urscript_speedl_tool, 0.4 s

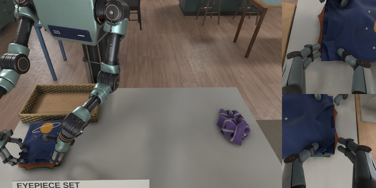R -532 801 495, 57 81 -12, 9 -21 -97, 48, tips 0 -35 145, 12 30 146, -12 30 146. L -382 802 504, -51 86 -1, -9 -4 99, 43, tips 0 30 146, 12 -30 147, -12 -29 147. Base. Camera 872, 0 66 75, 100 0 0

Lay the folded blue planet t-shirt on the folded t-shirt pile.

speedl(in_tool([0.000, 0.016, -0.002, -0.09, 0.01, -0.06]), a=5) # right
rq_move(160) # right
set_thumb([0.000, 0.009, 0.001]) # right
set_index([0.000, -0.003, 0.000]) # right
set_middle([0.000, 0.000, 0.000]) # right
speedl(in_tool([0.001, -0.012, -0.005, 0.16, 0.00, 0.10]), a=5) # left
rq_move(169) # left
set_thumb([0.000, 0.000, 0.000]) # left
set_index([0.000, 0.000, 0.000]) # left
set_middle([0.000, 0.000, 0.000]) # left
set_base([0.000, 0.000, 0.000])
